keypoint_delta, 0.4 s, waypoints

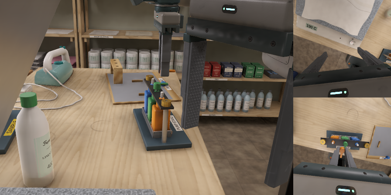R 56 223 793, 1 100 1, -13 -1 99, 21. L 101 169 296, 0 100 0, -51 0 86, 128. Base. Camera 1278, 1 36 93, 100 -3 0

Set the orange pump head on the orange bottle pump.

R497523452498499508497500488 L500500500500500500500500500 B500500500
